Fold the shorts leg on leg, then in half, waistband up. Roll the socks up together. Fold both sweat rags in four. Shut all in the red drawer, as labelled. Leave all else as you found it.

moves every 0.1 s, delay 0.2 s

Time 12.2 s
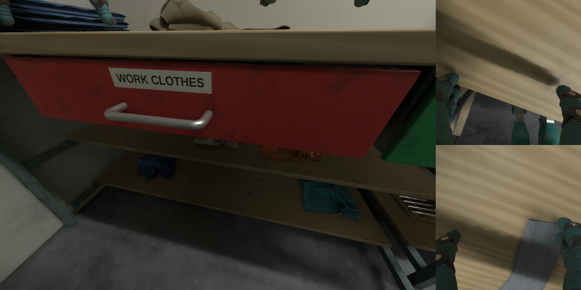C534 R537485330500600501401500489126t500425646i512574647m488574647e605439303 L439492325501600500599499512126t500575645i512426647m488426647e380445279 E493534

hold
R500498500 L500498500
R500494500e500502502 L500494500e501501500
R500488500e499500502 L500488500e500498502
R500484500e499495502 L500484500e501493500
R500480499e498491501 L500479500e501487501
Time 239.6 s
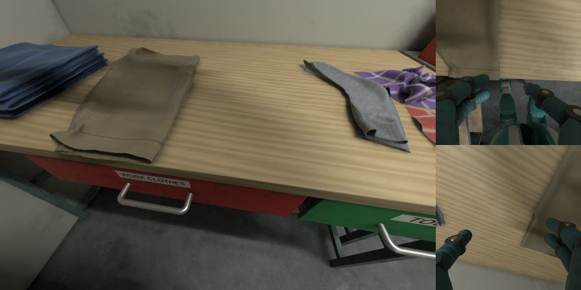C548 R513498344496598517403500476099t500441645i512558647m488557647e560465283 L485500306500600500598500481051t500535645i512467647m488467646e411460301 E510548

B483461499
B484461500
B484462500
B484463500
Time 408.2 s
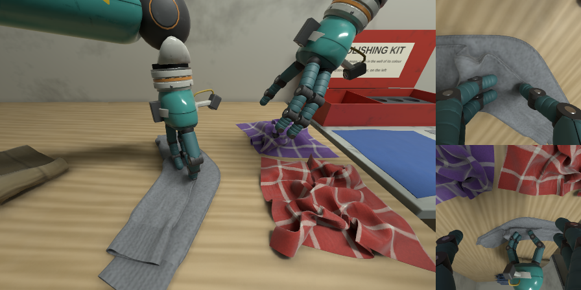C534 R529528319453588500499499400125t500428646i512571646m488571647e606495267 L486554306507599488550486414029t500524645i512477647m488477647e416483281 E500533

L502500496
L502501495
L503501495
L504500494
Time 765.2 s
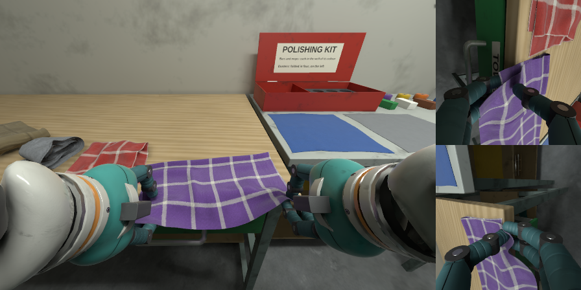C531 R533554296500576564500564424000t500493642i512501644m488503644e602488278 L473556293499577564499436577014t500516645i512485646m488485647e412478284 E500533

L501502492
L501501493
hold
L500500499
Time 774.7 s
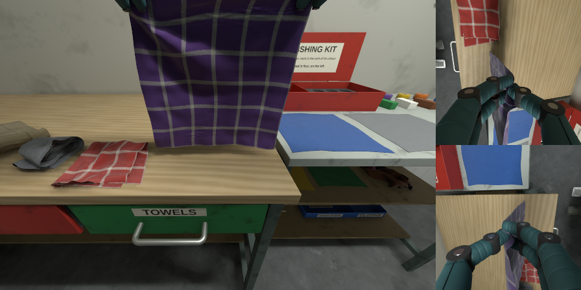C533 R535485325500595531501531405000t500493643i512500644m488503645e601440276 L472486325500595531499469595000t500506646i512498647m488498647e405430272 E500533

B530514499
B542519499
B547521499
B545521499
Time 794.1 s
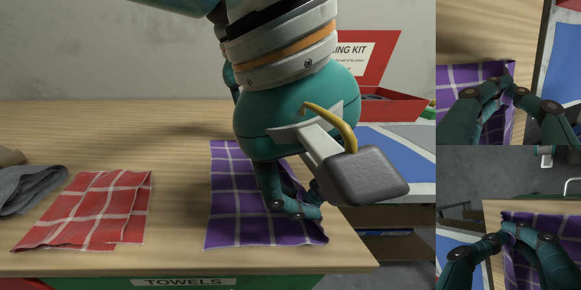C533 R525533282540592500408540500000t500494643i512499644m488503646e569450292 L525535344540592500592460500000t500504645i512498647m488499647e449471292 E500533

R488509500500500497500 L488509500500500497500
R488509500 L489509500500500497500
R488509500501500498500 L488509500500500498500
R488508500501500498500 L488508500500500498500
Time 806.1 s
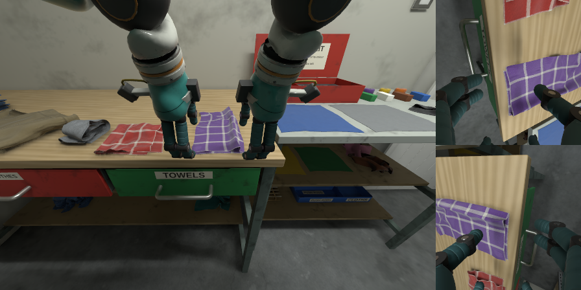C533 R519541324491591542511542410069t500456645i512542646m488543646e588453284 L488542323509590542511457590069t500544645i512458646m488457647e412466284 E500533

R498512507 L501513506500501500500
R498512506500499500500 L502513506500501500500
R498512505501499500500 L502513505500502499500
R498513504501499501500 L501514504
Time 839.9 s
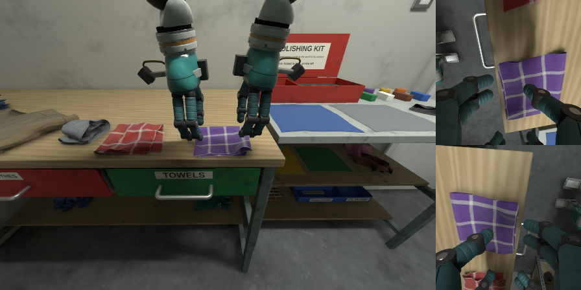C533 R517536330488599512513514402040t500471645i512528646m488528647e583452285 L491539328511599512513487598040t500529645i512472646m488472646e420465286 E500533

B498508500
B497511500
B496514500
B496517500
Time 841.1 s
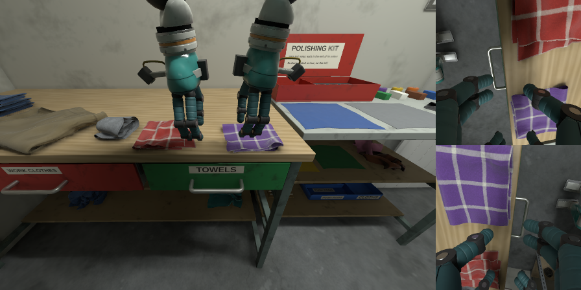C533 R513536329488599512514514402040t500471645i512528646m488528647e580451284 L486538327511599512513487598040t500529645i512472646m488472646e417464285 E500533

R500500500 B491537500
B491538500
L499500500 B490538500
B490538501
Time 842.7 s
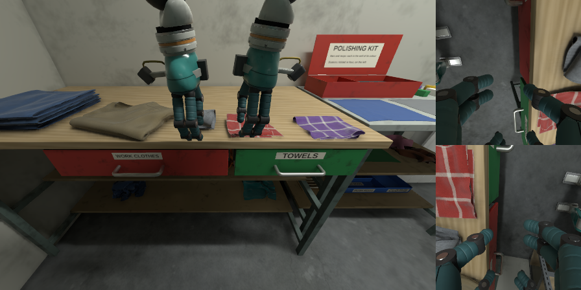C533 R514538332488599512514514402040t500471645i512528646m488528647e581454288 L487541330511599512512487598040t500529645i512472646m488472646e418467288 E500533

B494522500
B495519500
B496516500
B497514500
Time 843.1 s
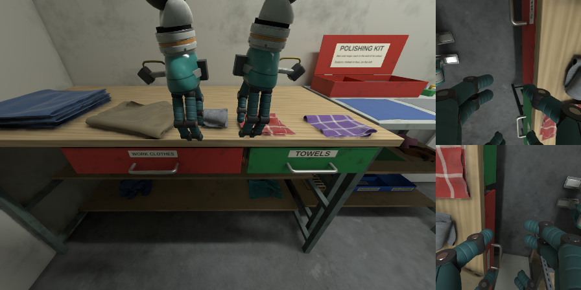C533 R513537328488599512514514402040t500471645i512528646m488528647e578453284 L486540326511599512513487598040t500529645i512472646m488472646e416466284 E500533

B497511500
B498507500
B499503500
hold
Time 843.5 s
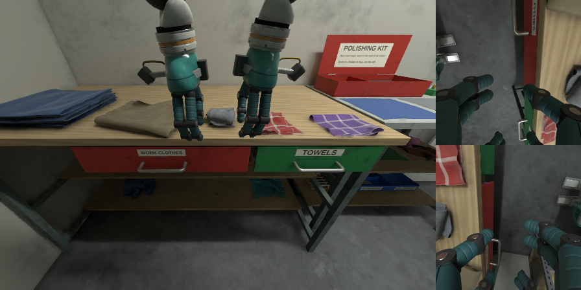C533 R515541328488599512513514402040t500471645i512528646m488528647e580457283 L488544326512599512514487598040t500529645i512472646m488472646e418470285 E500533

hold
hold
hold
R508499499501501500500
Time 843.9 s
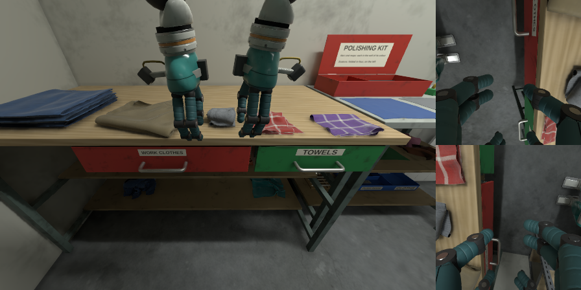C533 R515541328488599512513514402040t500471645i512528646m488528647e580457283 L488544327511599512514487598040t500529645i512472646m488472646e417470285 E500533

R519499498503501499500
R530498497504502499500
R537497496505502499500
R540497496505503498500e530489484
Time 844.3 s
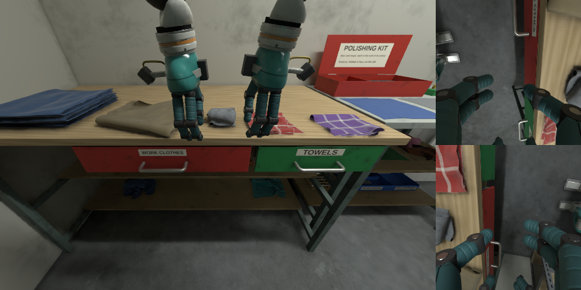C533 R521541328489598515512516402040t500471645i512528646m488528647e584456282 L489544327511599512514487598040t500529645i512472646m488472646e417470285 E500533

R540498496505503498500e528489483
R540497496505503498500
R541498496505502498500
R540497496506502498500
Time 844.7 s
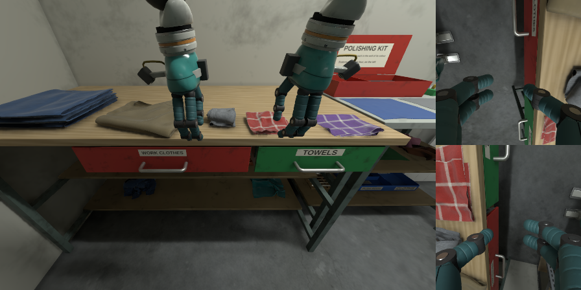C533 R537537328492597523509524403040t500471645i512528646m488528647e596450278 L488541329511599512513487598040t500529645i512472646m488472646e417467286 E500533

R540497496506503498500
R540497496505503498500
R539498497505503498500
R532498497504502499500
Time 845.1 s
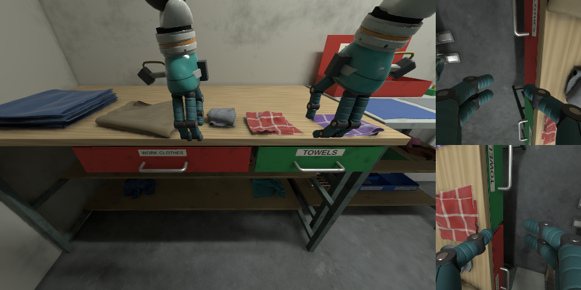C533 R555536327496595532506532405040t500471645i512528646m488528647e609448269 L488541329511599512513487598040t500529645i512472646m488472646e417467286 E500533

R523498498503501499500e512496486
R512499499
hold
hold
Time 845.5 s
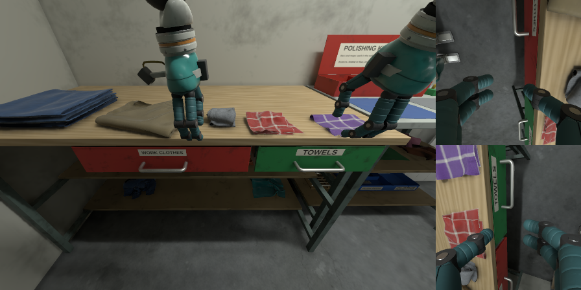C533 R568538323499593537503537407040t500471645i512528646m488528647e618449256 L488544327511599512514487598040t500529645i512472646m488472646e417470285 E500533

hold
hold
L501501499500501499500
L504502497499502498500
L508503494498504495500e499501499
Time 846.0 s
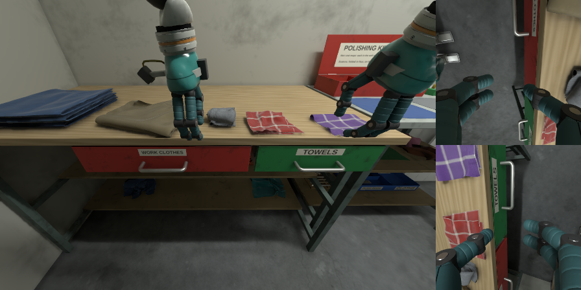C533 R568537323499593537503537407040t500471645i512528646m488528647e618449256 L489544327512599512514487598040t500529645i512472646m488472646e417470285 E500533

L514505491498506492500e498502499
L517505488498508490500e496504499
L521506485497510488500e495507499
L525504484497511484500e494506498
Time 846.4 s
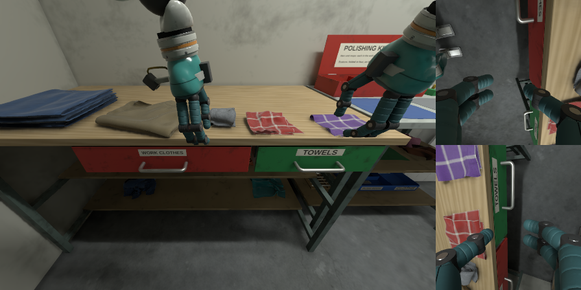C533 R568537323499593537503537407040t500471645i512528646m488528647e618449256 L493545323521597508520487597040t500529645i512472646m488472646e417470285 E500533

L528502482498511481500e493507497
L529499481499510480500e492508497
L530496482500509478500e492510496
L530493484502508476500e491510496
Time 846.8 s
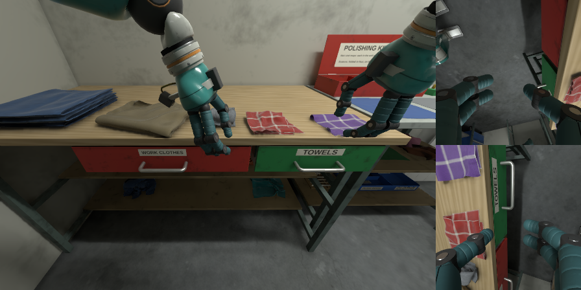C533 R568537323499593537503537407040t500471645i512528646m488528647e618449256 L505546316545589500532484594040t500529645i512472646m488472646e414473284 E500533

L528488488505505475500e490510495
L525487492506502475500e489512495
L521484498508498475500e489512494
L514485505510494477500e489513494
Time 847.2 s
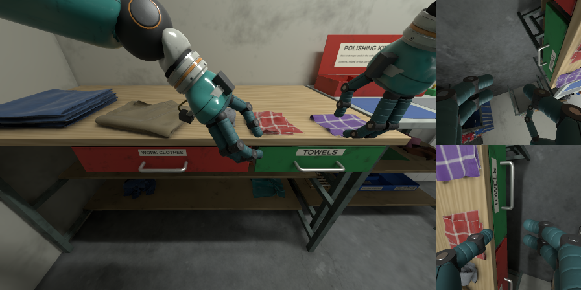C533 R568537323499593537503537407040t500471645i512528646m488528647e618449256 L518542309573568498532469589040t500529645i512472646m488472646e411477283 E500533

L507486511511490480500e489513493
L500489516512486483500e489513493
L492493521512483488500e489513493
L483500524512480493500e489513492
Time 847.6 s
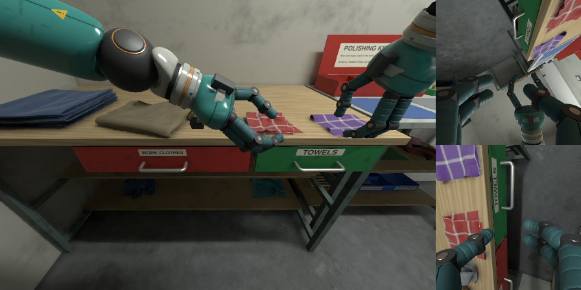C533 R568537323499593537503537407040t500471645i512528646m488528647e618449256 L523534314590538519505446584040t500529645i512472646m488472646e405483280 E500533

L475507525512478498500e490512492
L468514523510477503500e490511492
L461521521508476508500e491511492
L456525516506477513500e491509492
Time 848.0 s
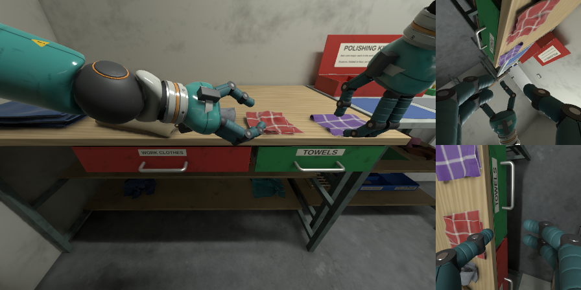C533 R568537323499593537503537407040t500471645i512528646m488528647e618449256 L513537325580529552478434571040t500529645i512472646m488472646e401488276 E500533

L454529510504479516500e492509492
L452531504502480519500e493509493
L451530499500482520500e493507494
L453530494498485521500e494506494
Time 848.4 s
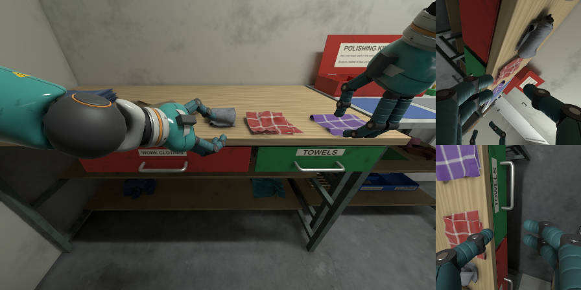C533 R568537323499593537503537407040t500471645i512528646m488528647e618449256 L495548331555538574473424560040t500529645i512472646m488472646e397491274 E500533

L456527490496487521500e495506494
L460524487495490520500e495505494
L464522486495492518500e496505496
L469517486495493515500e497504497
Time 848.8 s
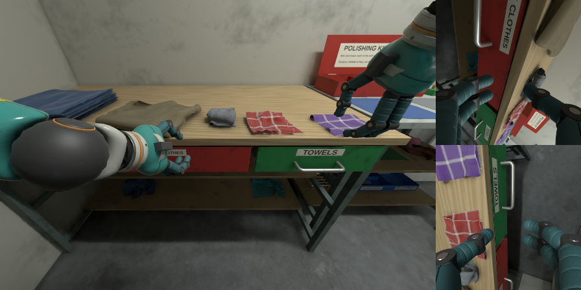C533 R568537323499593537503537407040t500471645i512528646m488528647e618449256 L474560327524554581485420558040t500529645i512472646m488472646e394494271 E500533

L474513487495495513500e497503497
L479510490496496510500e498502497
L484507492497497506500e499502498
L490504494498499503500
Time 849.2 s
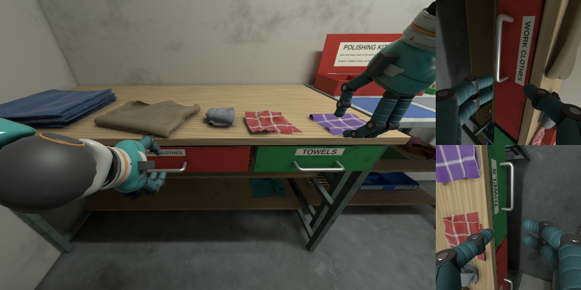C533 R568538323499593537503537407040t500471645i512528646m488528647e617449256 L461567322505563578498422563040t500529645i512472646m488472646e392495269 E500533

hold
L494501498500499500500
hold
hold
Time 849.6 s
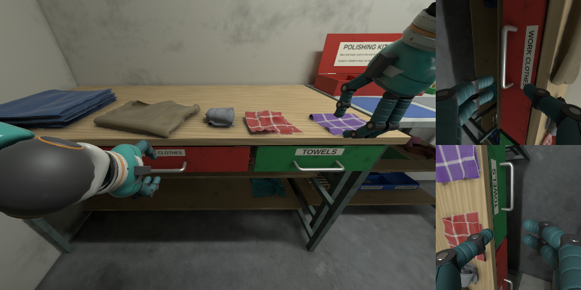C533 R568538323498593537503537407040t500471645i512528646m488528647e617449256 L459568320501564577501423564040t500529645i512472646m488472646e392496268 E500533

B500499500
B500494500
B500486501
B500478501
B501472500
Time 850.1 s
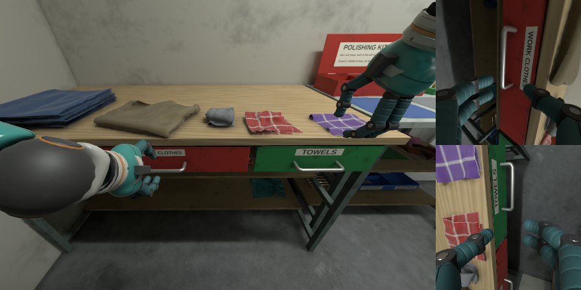C533 R568538323499593537503537407040t500471645i512528646m488528647e617449256 L459569320501564577500423564040t500529645i512472646m488472646e392496268 E500533

B501469500
B501469500
B501471501
B500476501
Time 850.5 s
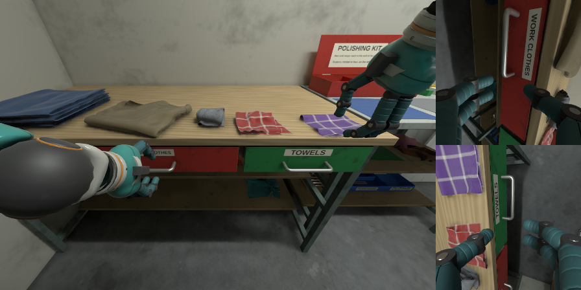C533 R573531321498593537505537407040t500471645i512528646m488528647e623443255 L463563317499564577499423564040t500529645i512472646m488472646e397490264 E500533

B500483500
B500491500
hold
hold
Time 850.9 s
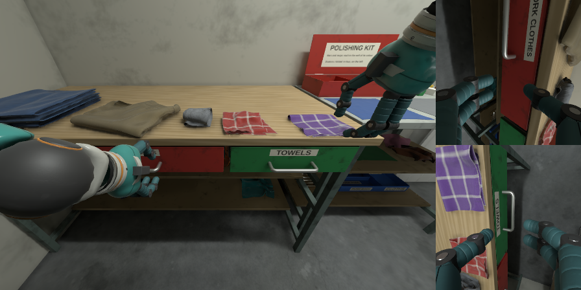C533 R571537326498593537505537407040t500471645i512528646m488528647e621449261 L461568322499564577499423564040t500529645i512472646m488472646e395495269 E500533

hold
hold
hold
hold
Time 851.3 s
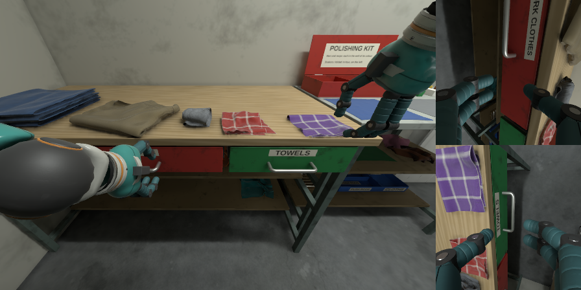C533 R570537326498593537505537407040t500471645i512528646m488528647e621449261 L460568322499564577499423564040t500529645i512472646m488472646e395495269 E500533

hold
L494501501
L488503503501500500500
L481506505
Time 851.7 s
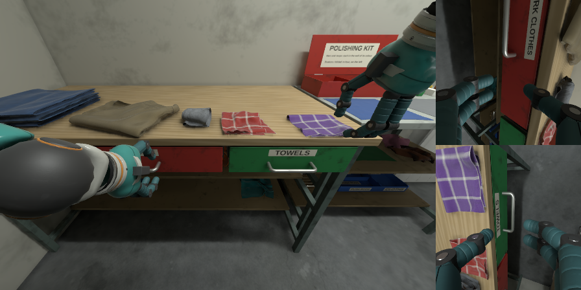C533 R570537326498593537505537407040t500471645i512528646m488528647e620449261 L460568322499564577499423564040t500529645i512472646m488472646e395495269 E500533

L477508507501500500500
L477509509501501500500
L479510510501501500500
L482511511502500500500
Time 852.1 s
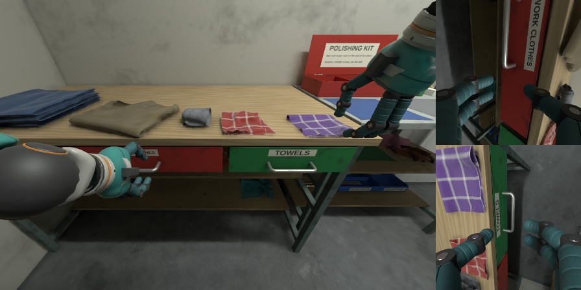C533 R570537326498593537505537407040t500471645i512528646m488528647e620449261 L453571324499563577499423563040t500529645i512472646m488472646e391494266 E500533

L485512512
L487513515
L489513516
L493512514
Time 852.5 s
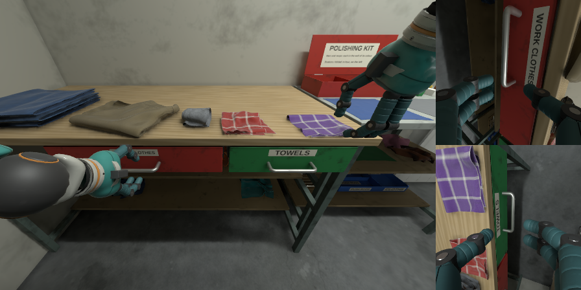C533 R570537326498593537505537407040t500471645i512528646m488528647e620449261 L445575329499562579499421562040t500529645i512472646m488472646e388495263 E500533

L496509511
L498505506
hold
hold
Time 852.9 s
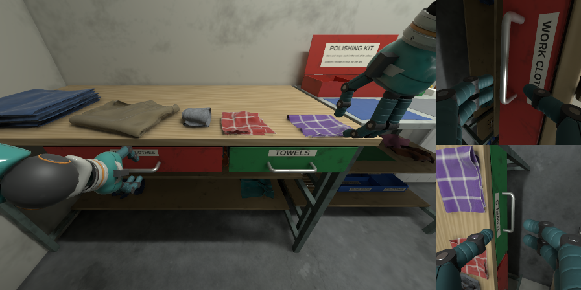C533 R570537326498593537505537407040t500471645i512528646m488528647e620449261 L441581335499562579499421562040t500529645i512472646m488472646e389497264 E500533

L500502500t500497500i500504500m500504500
L500504501t500496500i500505500
L500507503t500496500m500505500
L499508504500501500500t500496500i500504500m500504500
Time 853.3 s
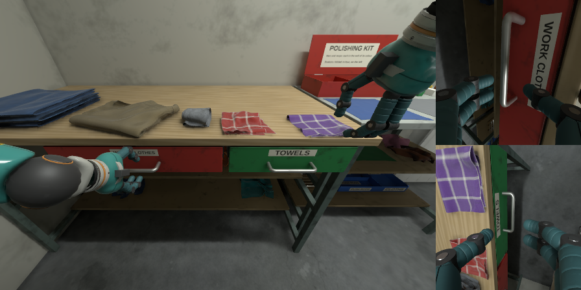C533 R570537326498593537505537407040t500471645i512528646m488528647e620449261 L441582336499562579499421562035t500527645i512475646m488474646e390498264 E500533

L499508504t500498500i500501500m500501500
L499508505t500492498i500507499m500506499
L499507506t500498500i500502500m500502500
L499506507t500491497i500507498m500508498
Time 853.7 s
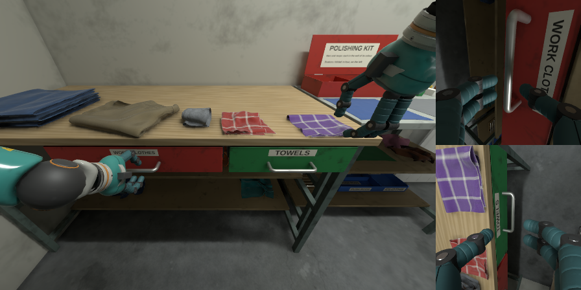C533 R570537326498593537505537407040t500471645i512528646m488528647e620449261 L441585337500562579500421562029t500524645i512478646m488477646e391499264 E500533

L500506507t500502502i500499501m500499501
L500506508i500498501
L500504507t500505502m500497501
L500503505
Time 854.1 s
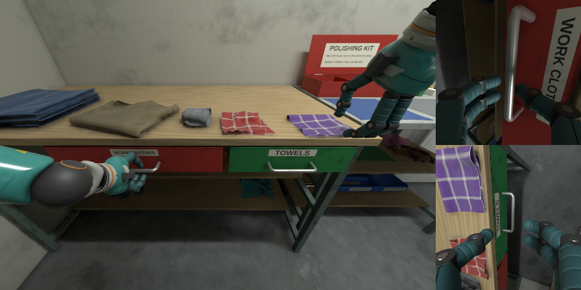C533 R570537326498593537505537407040t500471645i512528646m488528647e620449261 L440588340500562579500421562020t500519644i512482646m488481646e393501265 E500533

L500501503
L500500501
hold
hold
